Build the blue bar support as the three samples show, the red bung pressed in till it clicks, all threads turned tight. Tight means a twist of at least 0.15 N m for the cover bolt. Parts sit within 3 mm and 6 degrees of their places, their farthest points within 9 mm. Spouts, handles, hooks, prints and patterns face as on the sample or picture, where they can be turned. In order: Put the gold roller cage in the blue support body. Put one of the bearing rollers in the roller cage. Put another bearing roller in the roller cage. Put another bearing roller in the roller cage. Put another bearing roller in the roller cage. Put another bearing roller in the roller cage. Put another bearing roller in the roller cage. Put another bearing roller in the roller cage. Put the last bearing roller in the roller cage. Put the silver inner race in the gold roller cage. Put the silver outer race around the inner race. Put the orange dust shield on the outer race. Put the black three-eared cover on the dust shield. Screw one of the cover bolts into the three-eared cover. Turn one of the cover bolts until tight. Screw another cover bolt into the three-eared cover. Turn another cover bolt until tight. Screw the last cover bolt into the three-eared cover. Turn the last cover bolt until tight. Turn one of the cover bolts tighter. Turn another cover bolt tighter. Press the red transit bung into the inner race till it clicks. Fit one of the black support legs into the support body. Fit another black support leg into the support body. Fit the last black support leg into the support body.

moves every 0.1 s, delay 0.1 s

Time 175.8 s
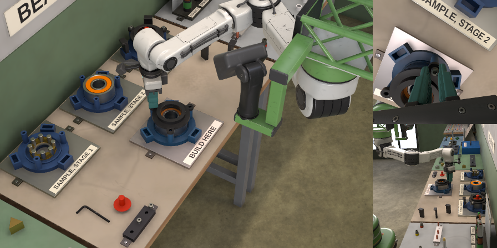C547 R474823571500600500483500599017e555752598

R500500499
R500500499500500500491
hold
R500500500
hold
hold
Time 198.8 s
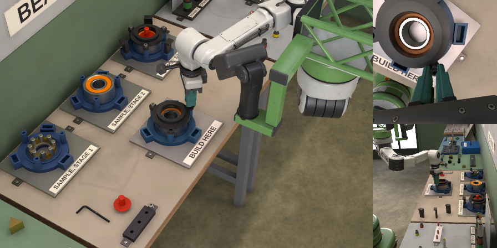C547 R503822571499600501481499598011e583754602

R500501499
R501502499
R501503499
R500503500499500500500
R500503500
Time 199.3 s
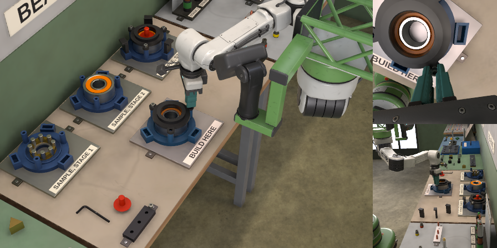C547 R503823571499600501481499598011e583755602

hold
hold
R500501500500522500500
R500501500500544500500
R500501501500553500500
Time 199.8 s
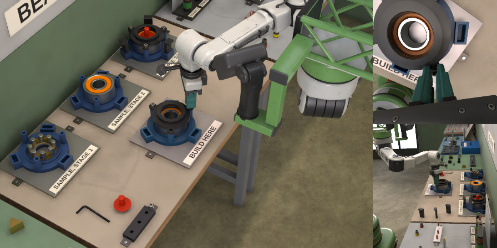C547 R503823570499600500492500600012e583756602

R500501501500554500500e501506500
R500501501500554500500
R500501501500554500500
R500501502500554501500
R501501502500555501500
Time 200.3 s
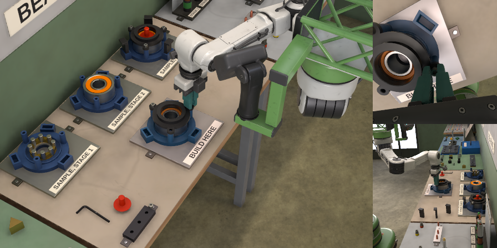C547 R503824570500600500577500563012e583760602

R501501502500555500500e502509499
R501501502500555500500
R501501502500554500500
R502501502500554499500
R502501502500555499500e501508499
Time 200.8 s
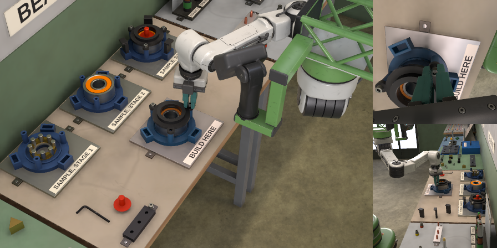C547 R502824570499600500596501470012e583766601

R502501502500555499500
R503501502500555499500
R503501502500554499500
R503501502500554499500e501510498
R503501501500555499500
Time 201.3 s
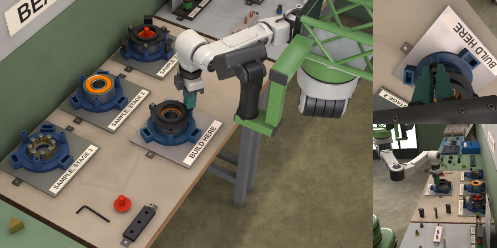C547 R502824570498600500537501407012e583772600

R503501501500555499500e500505499
R503501501499554499500e501492502
R503501501499554499500
R503501500499554499500e501504499
R503501500500554499500e500504499
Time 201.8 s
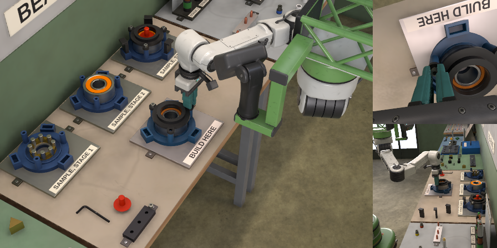C547 R502824571499600500443500418012e583773600

R503501500500554500500e502492502
R503501500499555500500
R502501500499555500510e501504499
R502501500499554500505
R502501500500550500500
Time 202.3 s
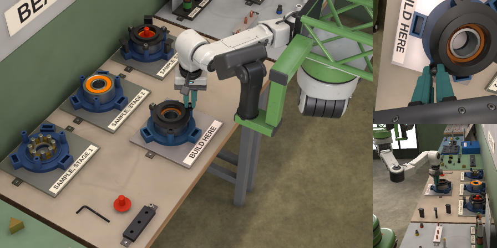C547 R502824571499600500401499512012e584774600

R502501500500532499500
R501501500500513499500
hold
hold
hold
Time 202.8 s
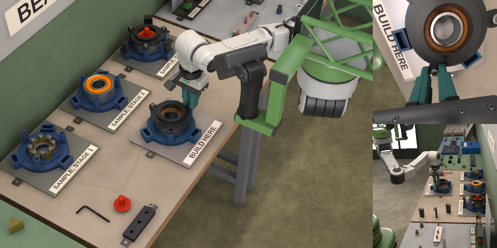C547 R503824571500600501418500557017e583777599

hold
R499495499
R499491499500496500500
R499492500500478500500e499488503
R500497500500457500500e500487503
R500500500500447500500
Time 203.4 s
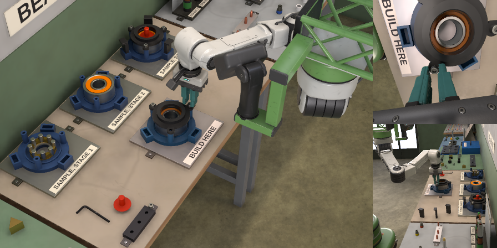C547 R502821571500600501407499538017e583775600

R500500500500445500500
R500499500500445499500e500487503
R500500500501445499500
R500500500501444500500
R500500499500444500500
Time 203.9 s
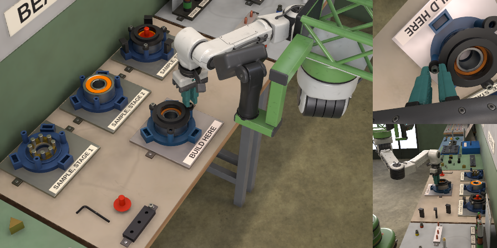C547 R502822570500600501419500442017e583769601

R500499500500445499500e500489502
R500499500500445499500
R500499500500445500500
R501500500500445500500e500489501
R501500500500445500500
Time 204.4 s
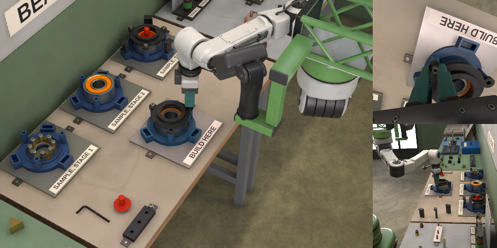C547 R502822570499600500507500400017e583765602

R500500500501444500500
R500500500501444500500
R500499500501445499500e498490501
R500499500500445499500
R500500500500445499500
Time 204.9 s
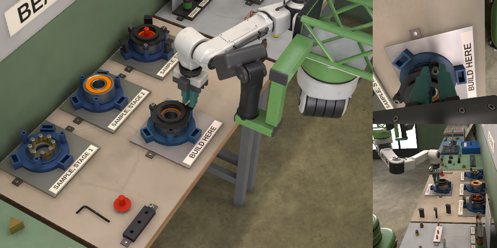C547 R502821571500600501588501453017e583760602

R500500500500445500500e499493500
R500499500500445500500
R500499500500444500500
R500500500500444500500e498491500
R500500500501445500500
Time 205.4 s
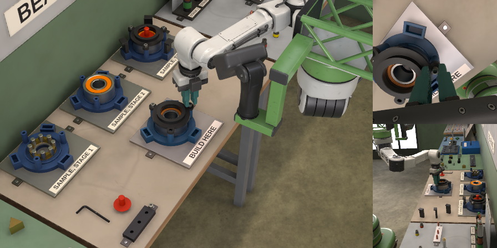C547 R502822571500600500591500541017e582756602

R501500500501445500500
R500500499500445500500
R500499500500445499500e499494501
R500499500500445499500
R500500500500448500500e500493500
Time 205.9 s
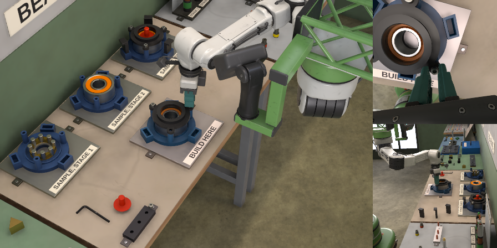C547 R502822571500600501503499600017e582752602

R500504500500467500500
R501506500500487500500
R500505500
hold
hold
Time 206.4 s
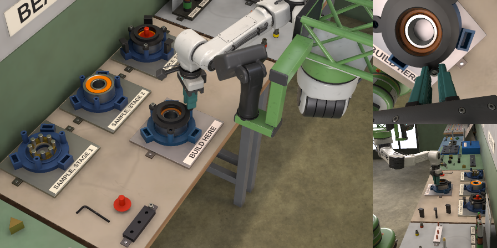C547 R502824571500600500464500593017e581752602

R500500499500501500491
hold
hold
hold
hold
